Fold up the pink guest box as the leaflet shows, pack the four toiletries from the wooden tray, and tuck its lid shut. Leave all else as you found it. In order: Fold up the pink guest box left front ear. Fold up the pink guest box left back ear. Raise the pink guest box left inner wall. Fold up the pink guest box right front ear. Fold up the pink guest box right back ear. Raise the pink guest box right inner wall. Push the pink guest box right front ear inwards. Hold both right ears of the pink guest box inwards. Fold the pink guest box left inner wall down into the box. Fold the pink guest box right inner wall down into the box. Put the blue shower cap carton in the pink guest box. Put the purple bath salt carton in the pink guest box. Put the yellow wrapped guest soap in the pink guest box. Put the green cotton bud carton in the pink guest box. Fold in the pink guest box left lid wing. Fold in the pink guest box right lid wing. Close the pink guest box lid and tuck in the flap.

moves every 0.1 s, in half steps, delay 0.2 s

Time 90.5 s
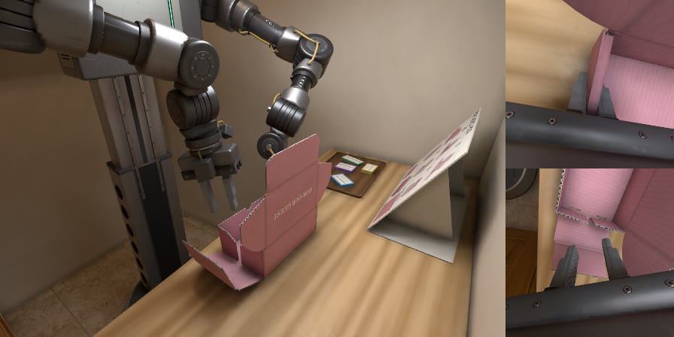C526 R480579371519597488597480491029e430486339 L533614404530589467427500431009e545515469

R440504497482482508500 L550506467496540498500
R440510501482480510495 L546506467496538498500
R446518499484476512500 L536506472496532498500
R452528495486470512496 L528506478496524496500
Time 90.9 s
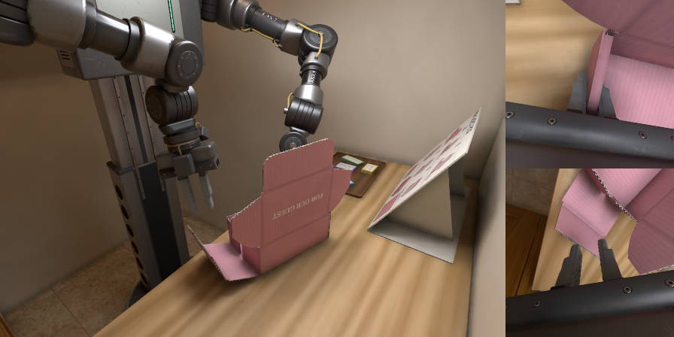C526 R469580371517597480599484504019e430484339 L540614399522590461413499450009e547510469

R464540486486466512500e500522502 L516506488496514498500
R474550480488464510500e492528498
R486572480490466508500e488546500 L506510500
R496582486494474506500 L504512500
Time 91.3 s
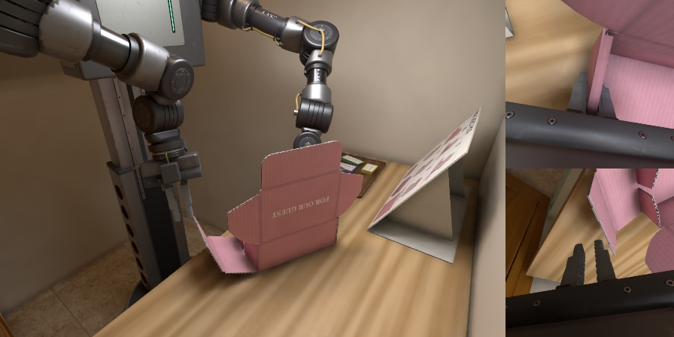C526 R461587369514596474596493528015e430488339 L543614396517589459408499460009e547508468

R500560492496486502500
R502524496498494500500
hold
hold
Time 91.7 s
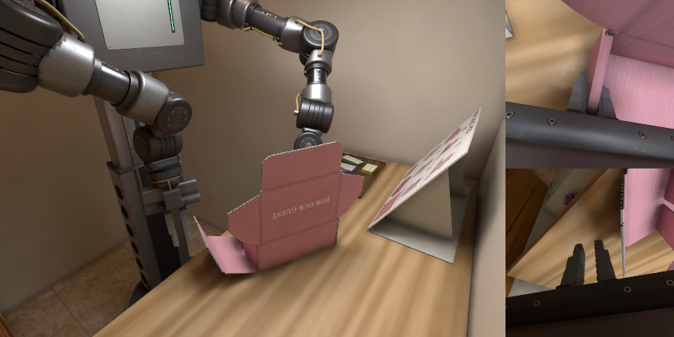C526 R460598367515595473591497540015e428497340 L543614396517590460408500460009e547508468

hold
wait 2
R502500502
R502498504
hold
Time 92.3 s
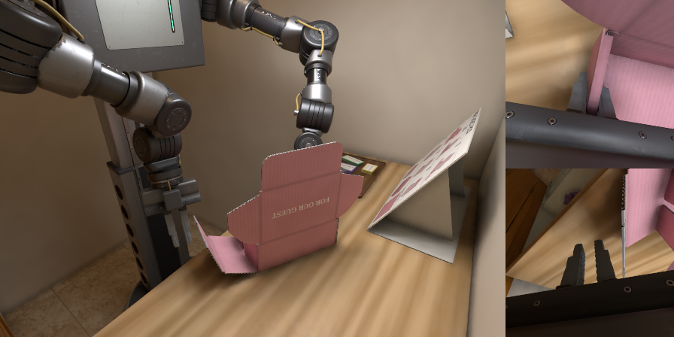C526 R460598367515595473592496540015e428496340 L543614396517590460408500460009e547508468

hold
hold
R510524502502500498500
R520542508504498494509
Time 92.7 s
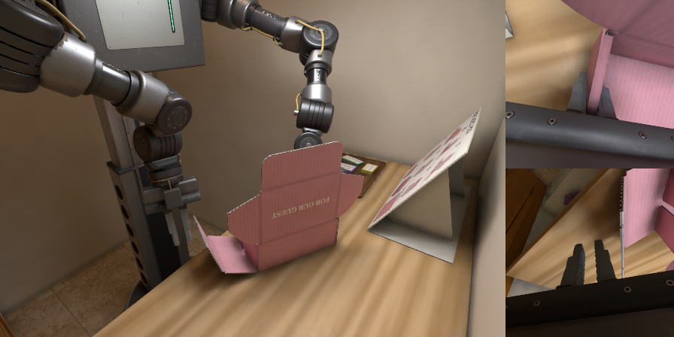C526 R460597368516595473592496540015e429496340 L543614396517590459408500460009e547508468

R542536517506498488500
R562512525508500484500
R564488529508500482500
R554474525508500484500
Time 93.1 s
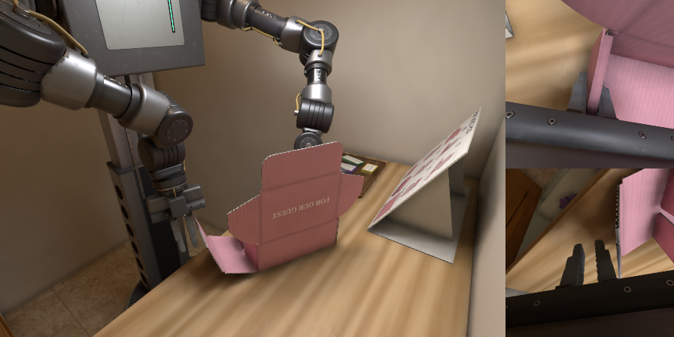C526 R466603370521595476591490541024e428502341 L543614396517590460408500460009e547508468

R548470521506500486500
R544476517506500486530e506488500
R536480510504500482500e494492492
R526484498502502480534
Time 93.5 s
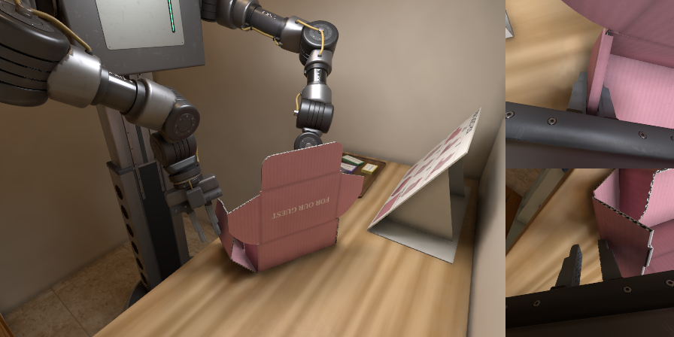C526 R476598375531593480589479540031e429500342 L543614396517590460408500460009e547508467

R526496496502502476500
R534512498502504474513
R540522497498504476500
R546524497496506480486
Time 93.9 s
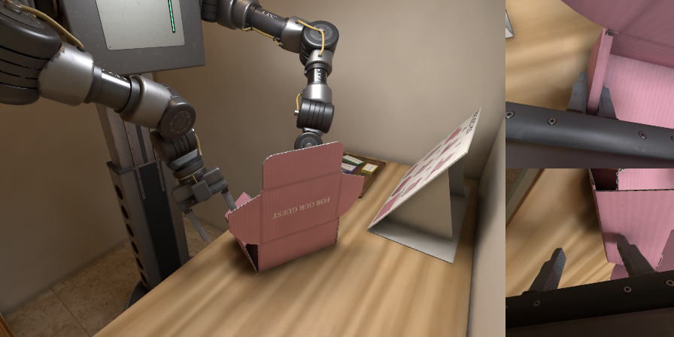C526 R482596375544588481586465538078e424502339 L544614396518590460409500460009e547509467

R552518501492506488500
R556514503488506496473
R556504511486504508500
R550500515488502516496
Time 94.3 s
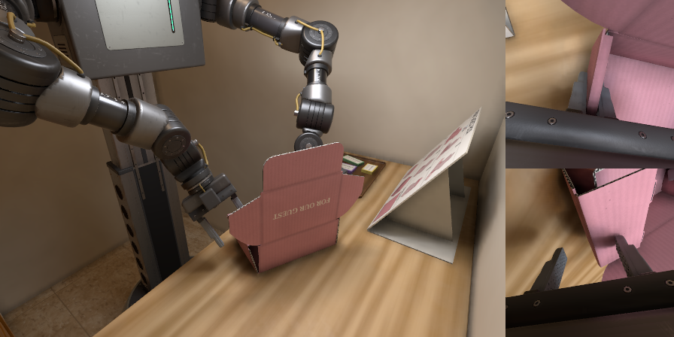C526 R491600375553581476582457537059e427508343 L544614396518590460409500459009e547509467

R534506514488500522500
R514518504488500524494
R500526500490500524500
R500530500490500522491
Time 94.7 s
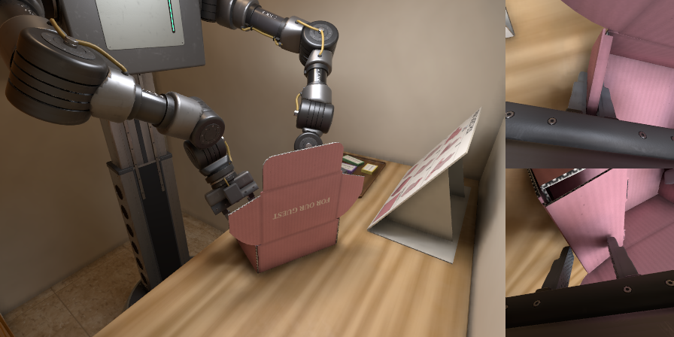C526 R499601377544584468587470539044e438510354 L544614396518590460409500459009e547509467

R496530498490500522500
R498528500490500522490
R494524498490500522500
R494520498492500518490
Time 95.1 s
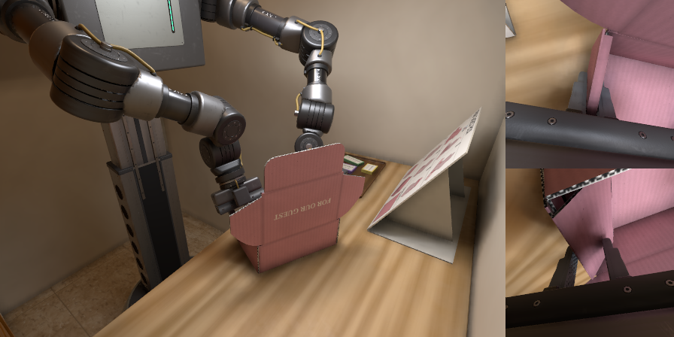C526 R498606377530588462590487541030e444513362 L544615396518590460409500459009e547509467

R490524496496500512490 L500510498492502498500
R490532496498500508490
R492534496
R496530498500500502493 L500508498
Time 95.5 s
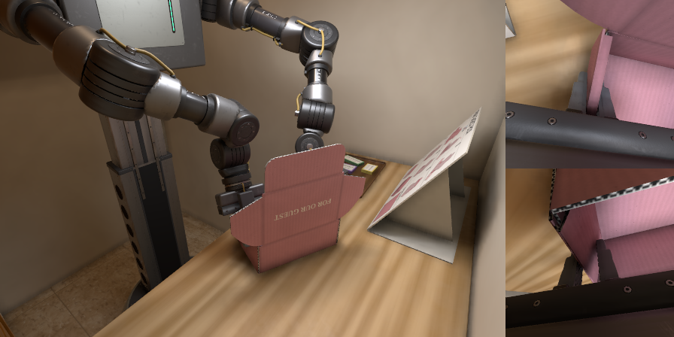C526 R497609376520588457591499541015e447515368 L544615396517590461409500459009e547509467

R498522496
R500518498
hold
hold
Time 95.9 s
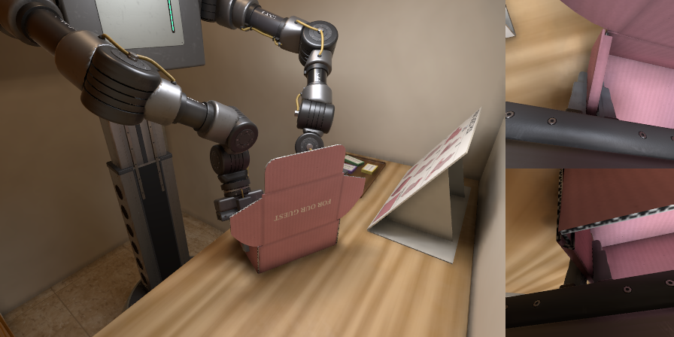C526 R496612376520588457591500541009e447516369 L544615396517590461409500459009e547509467

hold
hold
R500518500
R500524500
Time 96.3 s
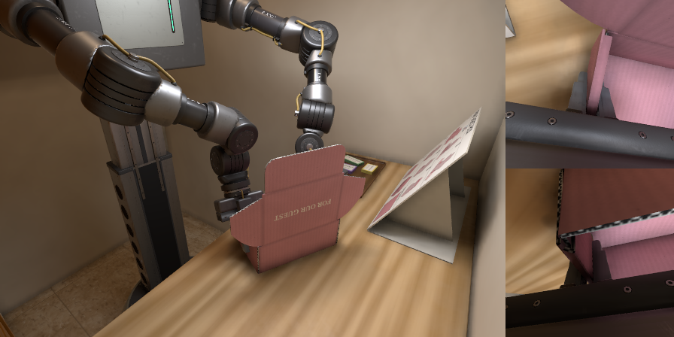C526 R496612376520588457591500541009e447516369 L544615396517590461409500459009e547509467

R500526500
R500530500
R500532498
R500534498
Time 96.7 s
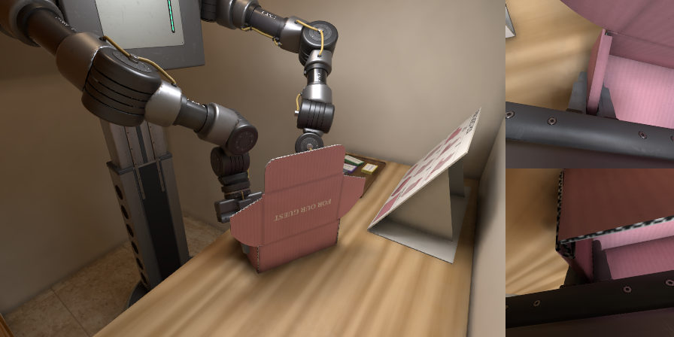C526 R496613376519588457591500541009e447517369 L544615396518590461409500459009e547509467

R500534498
R500534496
hold
hold
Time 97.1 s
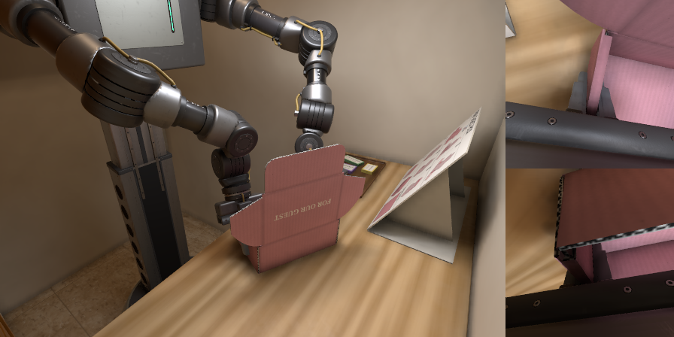C526 R496614376518589459591500541009e446517369 L544615396518590461409500459009e547509467

hold
R502516494494502496506e504506512 L500506496492502498510
R502504494494502496511 L500504496492502498511
R502500494
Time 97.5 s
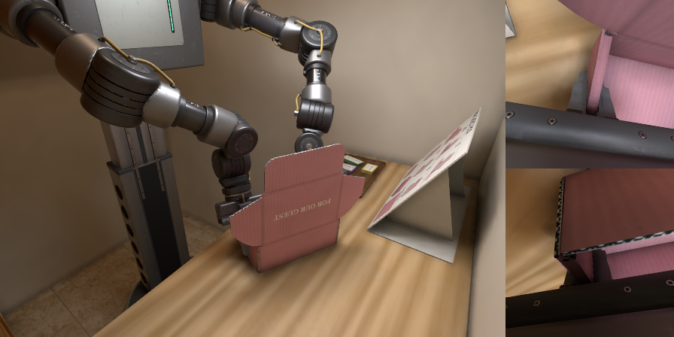C526 R496615376518590460591500541009e446517369 L544615396518590461409500459009e547509467

R502498494492500496503 L502504498494502498504
R502484496 L502488500
R500462498498500498503 L500464502
R494430512506502500500 L496434514496500498500e528450524
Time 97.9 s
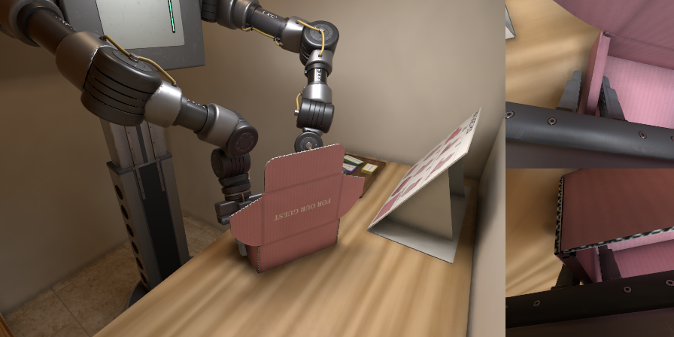C526 R496614376519589459591500541023e447516368 L544614396518589459408500460024e548508468

R486410526516504500504e510430464 L492416530e534436534
R480410532522512500500e514412464 L497418544500496500500
R474424524524524498508e510412466 L511430550502490504507
R474446514524538496500e506424474 L535450556504480508500
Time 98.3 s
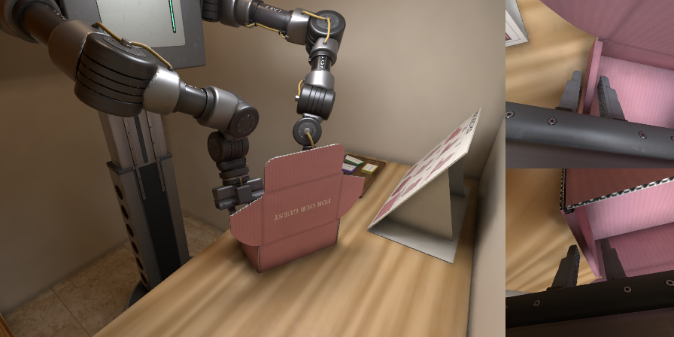C526 R494600379519591464592496540030e448504362 L543601400518588457408500460024e554497474

R474466504524550494508e498434472 L553470557506470510514
R472480496526562494500e486462470 L569488563508458514500
R470486494526568492508e472488462 L577498569508450518510
R470490494524570492500e465502460 L575504577510444520500
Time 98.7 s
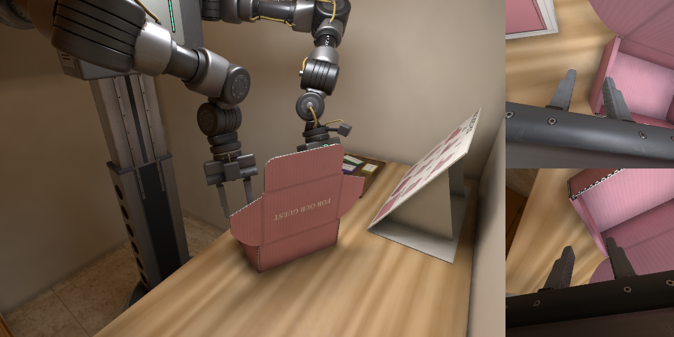C526 R489589382514596476599487505046e448492356 L552591412520591464418495443040e558490484

R472492494524568494506e472492466 L563508581510444520510
R476496492524568496500e472492468 L551512589510442520500
R480500492522568498504 L541516595510442520510
R480504492524568498500 L531518602512442520500
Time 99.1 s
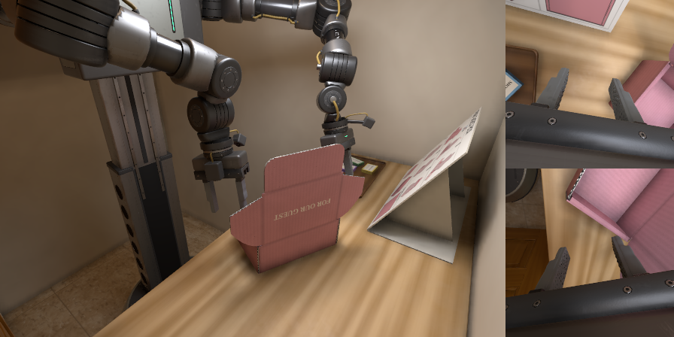C526 R483587381511598485591484462060e441490349 L565592426519595476443491418060e561489494

R484506492524568500505 L525520602510442520510
R484508492524570500500 L521524602510442520500
R486508492522564502500 L519528596510442520510
R490504496514540502500 L515538582510442520500
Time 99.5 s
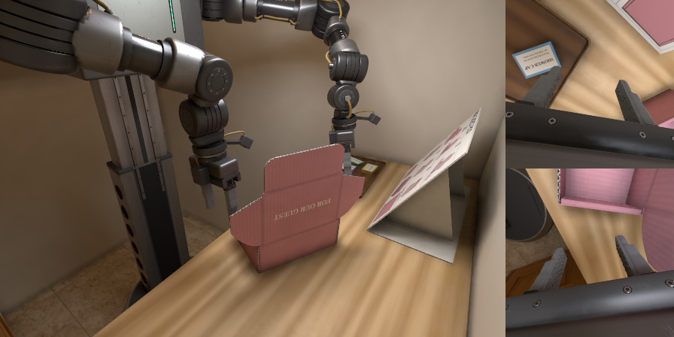C526 R480588379508600497562493422069e433495343 L571596446512599490483492402081e561491505

R498502498506516500500 L513544568510446520500
L506532538506466514500
R500502500 L504514514
L500502500
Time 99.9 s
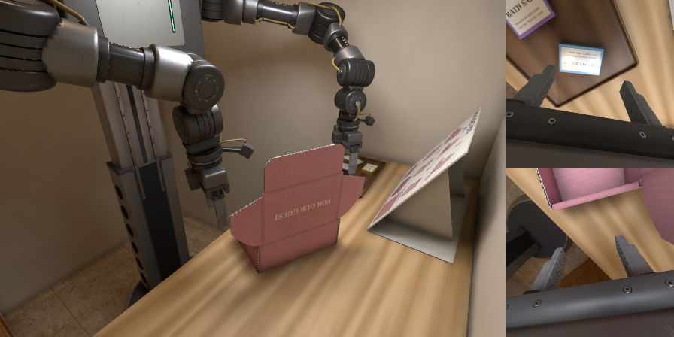C526 R478589378508600504541500409069e429497341 L575603462500600499522499402091e560496508

hold
hold
hold
hold
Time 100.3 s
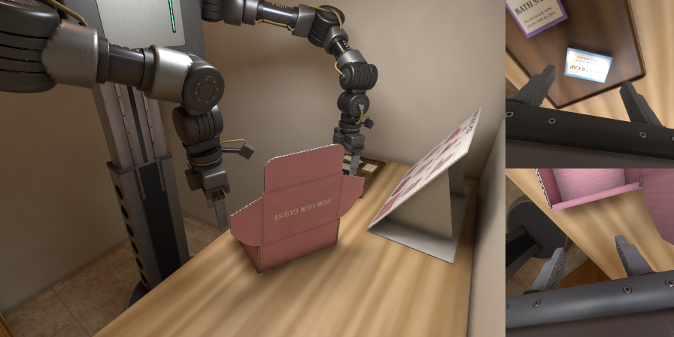C526 R478589378508600504541500409069e429497341 L575604463499600500524500403091e560496508

R500500500 L498500502
R498498500 L498498504
hold
hold
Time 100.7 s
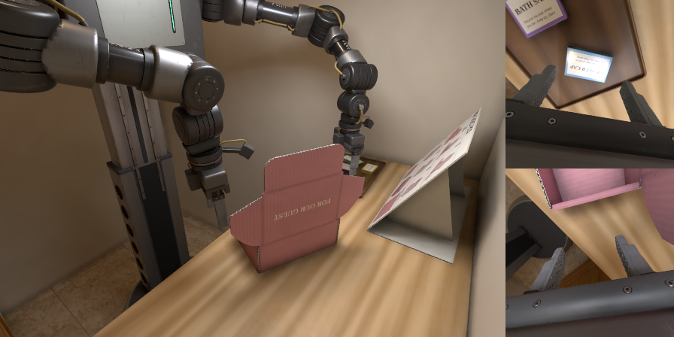C526 R478589378508600504541500409069e429497340 L575604463499600500524500403091e560496509

hold
L500532500502498500500e496514484
L498562500e490534476
R500502500 L498568502500498500500e490540474
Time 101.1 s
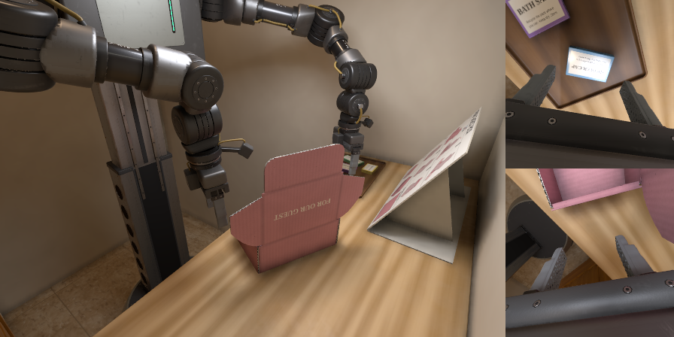C526 R478588378508600504541500409069e429497340 L575604463500600500524500403091e560497508

L500548500
L500528500
L498516500
L500506500
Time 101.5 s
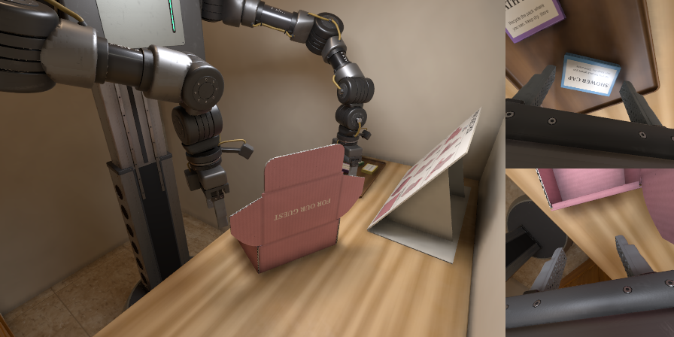C526 R478589378508600504541500409069e429497340 L574616463499600500525500403091e558503504

hold
R500500500
L500502500500500500476
hold
hold
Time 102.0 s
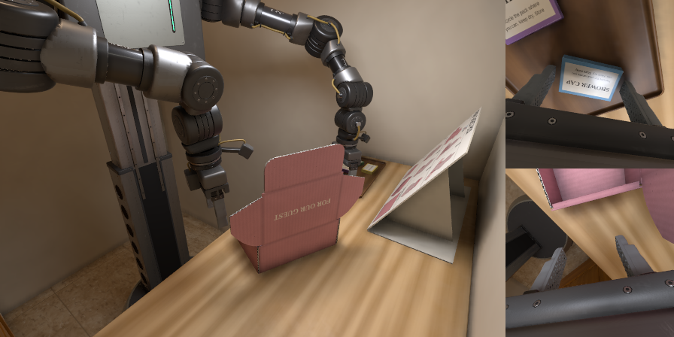C526 R478589378508600504541500409069e429497340 L574617463500600500525500403091e558504504

hold
hold
hold
L500500500500500500492
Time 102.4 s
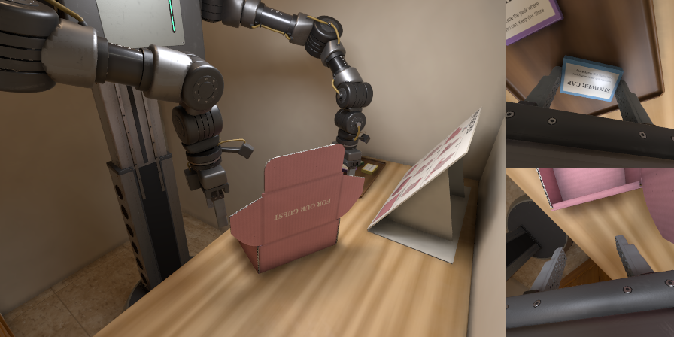C526 R478589378508600504541500409069e429497340 L574618463500600500525500403073e558504503

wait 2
L500458496
L498418490500498500500
L498404472500496500500
L491422452502494500500
L487442422502494500500
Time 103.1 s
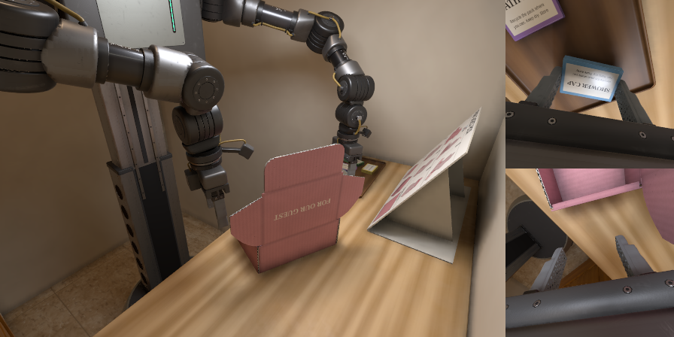C526 R478589378508600504541500409069e429497340 L574607462500600500526500403073e560497506

L485460402502494500500
L485472392500492500500
L483474388500492500500
L475478392500492500500
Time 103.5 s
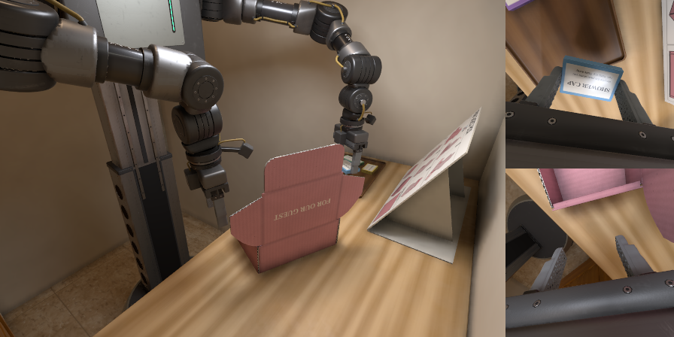C526 R478589378508600504541500409069e429497341 L572596446500600500530500405073e560493493

L467480396500494500500e475494406
L453486407500494498500e475496416
L439490415500492498500e473500426
L421498427500492500500
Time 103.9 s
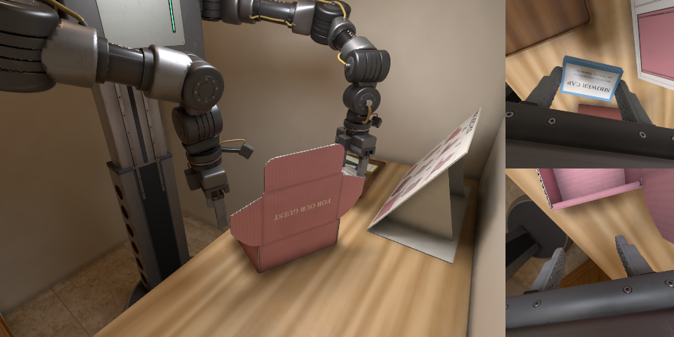C526 R478588379508600504541500409069e429497341 L566592425500600500535500406073e555493474

L409502433500494500500
L401506439500496500500
L399504439500496500500
L401502437
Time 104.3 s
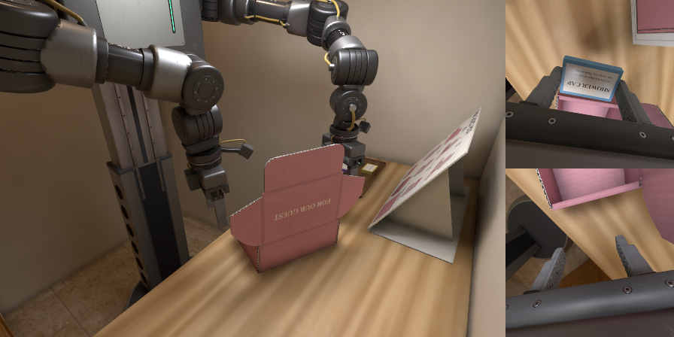C526 R478589378508600504541500409069e429497340 L549592410500600501540500408073e549495462

L401504437500498502500
L399504437
L401504439e441508433
L401504439e435506431
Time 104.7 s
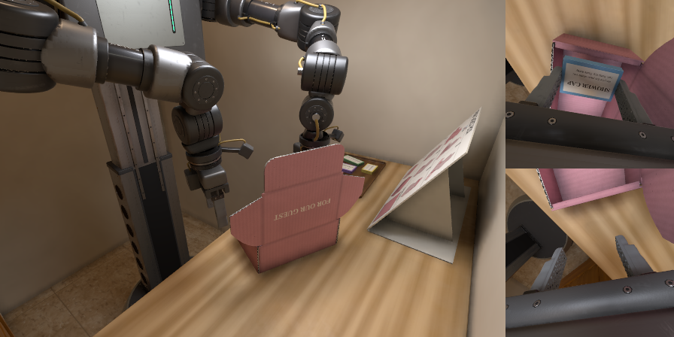C526 R478589378508600504541500409069e429497340 L529593398500600501541501409073e539499449

L407504441
L440502463
L476500486
hold
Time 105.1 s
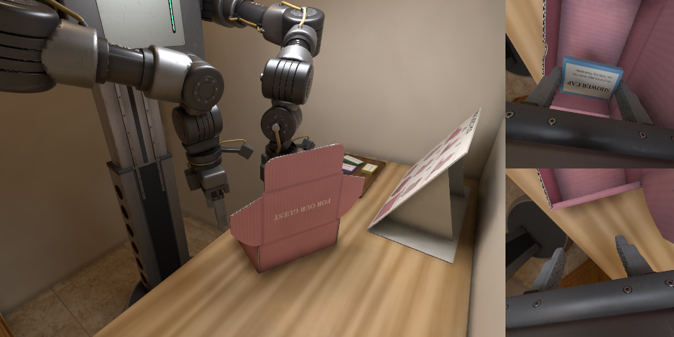C526 R478589378508600504541500409069e429497340 L510593386500600501541501409073e527500437

hold
hold
hold
L498498498
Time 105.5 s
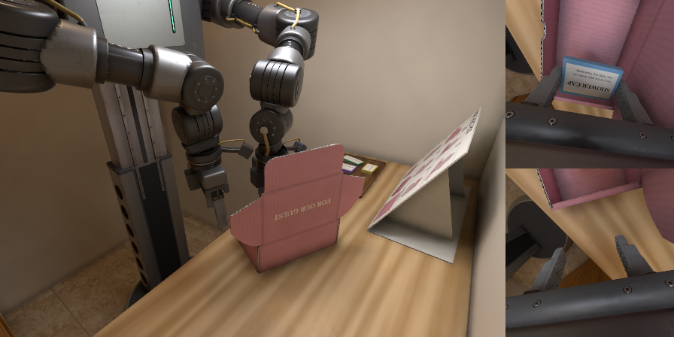C526 R478588379508600504541500409069e429497340 L509594386500600500541500409073e527500437

L498498498
L498498498
hold
hold
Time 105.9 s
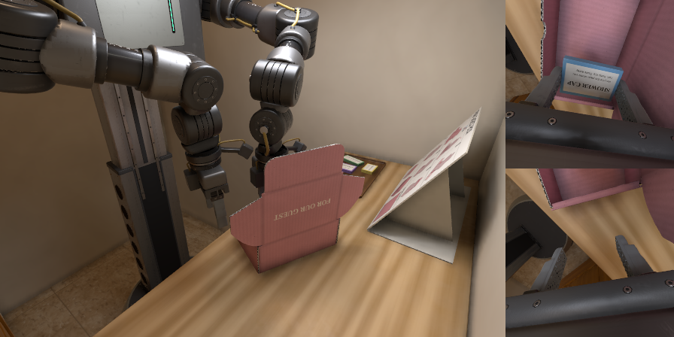C526 R478589378508600504541500409069e429497340 L508593385500600500541501409073e526500437

hold
L500540502
L498578506500502498500
L498602510
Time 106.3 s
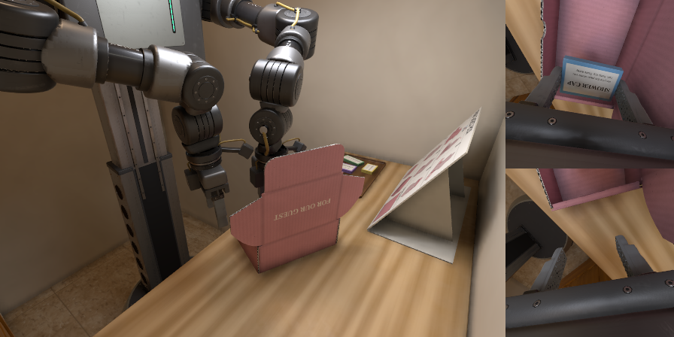C526 R478589378508600504541500409069e429497340 L508593385500600500541500409073e526501437

L500594506498504498500
L500574504
L500546502
L500522500
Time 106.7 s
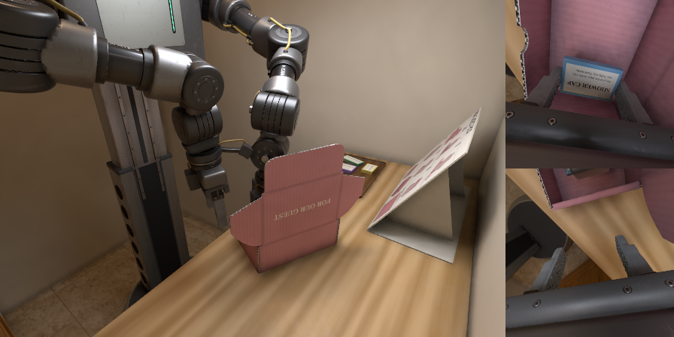C526 R478589378508600504541500409069e429497340 L508613386500600501540500408073e519513437

L500514500500500500511
hold
hold
hold
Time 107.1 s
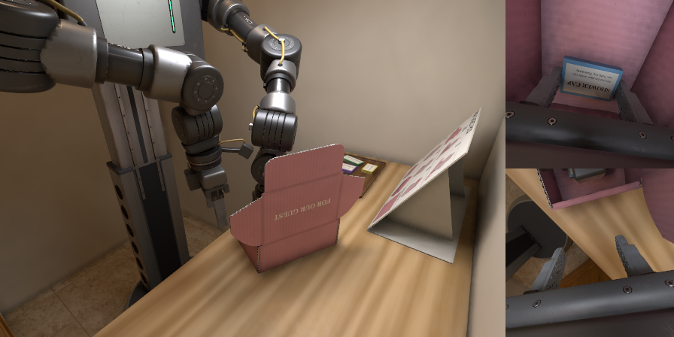C526 R478588378508600504541500409069e429497340 L508617386500600500539500408076e517515437

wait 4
L502500502
hold
hold
hold
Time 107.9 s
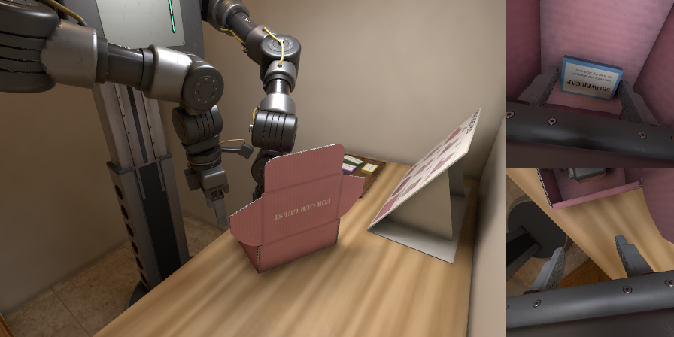C526 R478589378508600504541500409069e429497340 L508617387500600500539500408084e517515437

L500456500
L500414500
L504392502e552430507
L508400508
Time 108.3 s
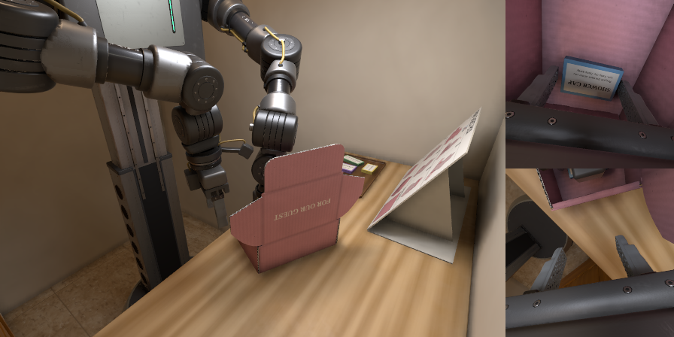C526 R478589378508600504541500409069e429497340 L508612386500600500539500408084e522510438

L524416516
L540438525
L562464537502498502500
L579482547500496502500
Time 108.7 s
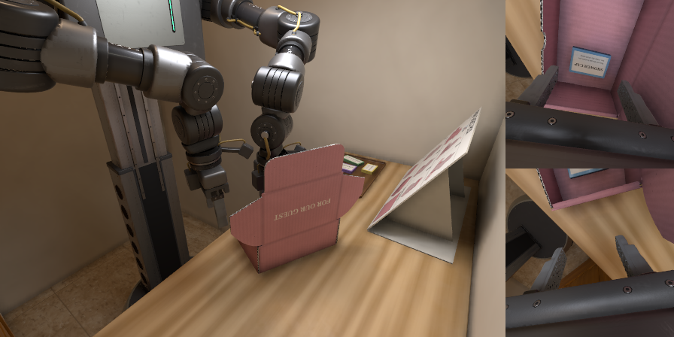C526 R478589378508600504541500409069e429497341 L512593389501600500539499408084e531499441

L591494555500492500500
L593500557500490500500
L597502557500490500500
L595502557500490500500
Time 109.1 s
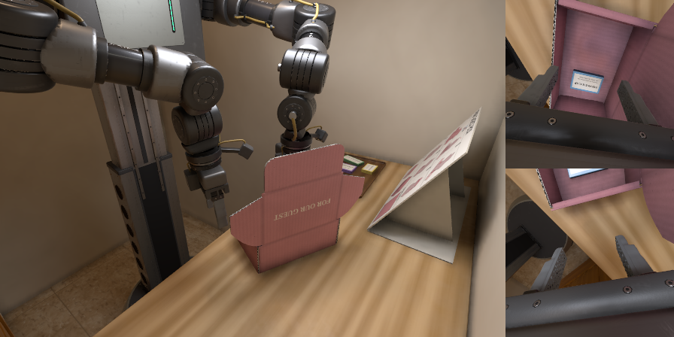C526 R478589378508600504541500409069e429497340 L528590398500600500543500410084e542497453

L595502557500488500500
L595502557500488500500e533488552
L593504559500488500500e529486550
L591502561500488500500
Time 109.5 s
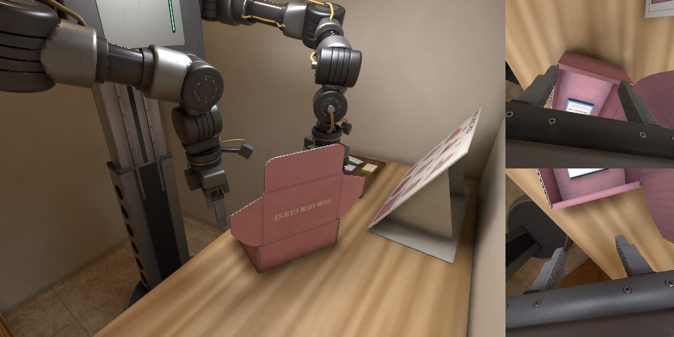C526 R478589378508600504541500409069e429497340 L547590409500600500550500413084e550495465

L579504569500488500500
L567504577500488500500
L549508589500490500500
L539510597500490500500
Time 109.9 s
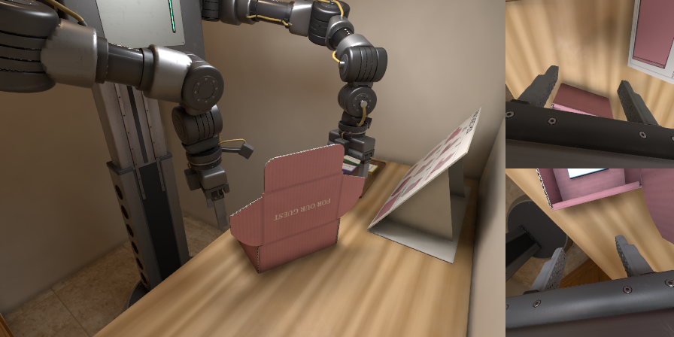C526 R478589378508600504541500409069e429497340 L564591422500600500557500418084e556494477

L529512604500488500500
L525512606500488500500
L523512608500488500500
L523510608500488500500
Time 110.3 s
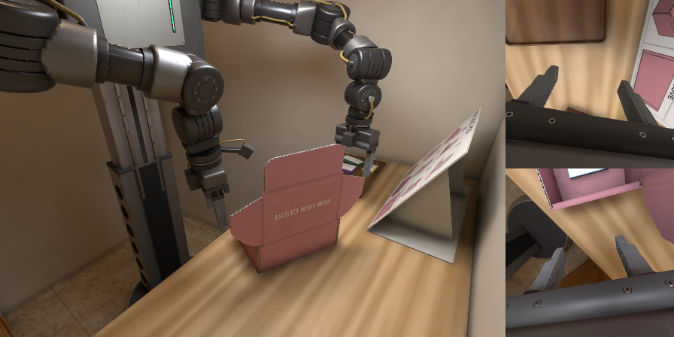C526 R478589378508600504541500409069e429497340 L572593442500600500563500422084e560494496

L523512608500488500500
L523512606500488500500e499490582
L523516604502488500500
L521520598502488500500
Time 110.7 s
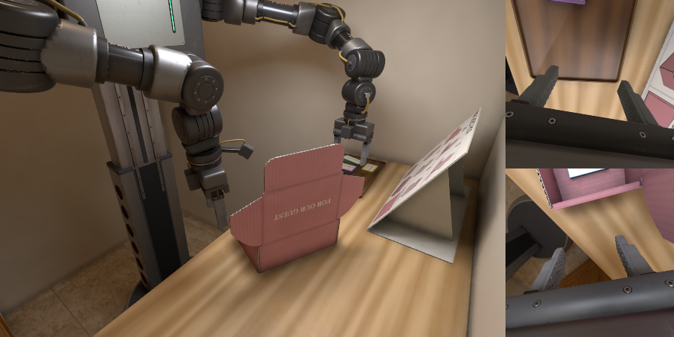C526 R478589378508600504541500409069e429497340 L578596463500600500569500428084e561494514

L519532586500490500500
L515540570500490500500
L509528540
L504512514
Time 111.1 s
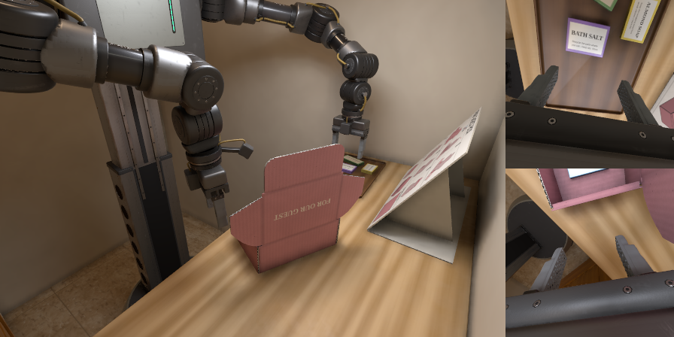C526 R478588378508600504541500409069e429497340 L582601482500600500575500433084e559495526

hold
hold
hold
hold
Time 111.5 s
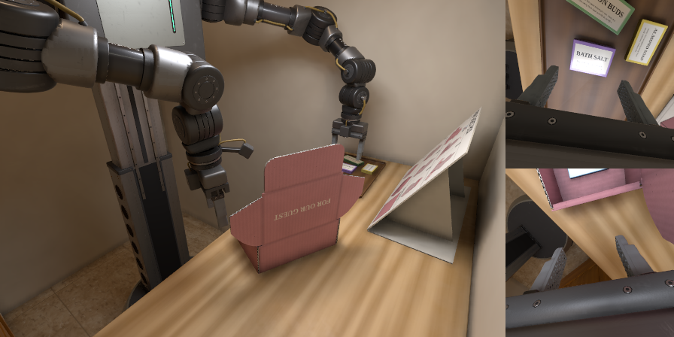C526 R478589378508600504541500409069e429497340 L583604485500600500576500435084e559495526

L500532502500498500500
L500562502
L500568504500498500500
L502550500
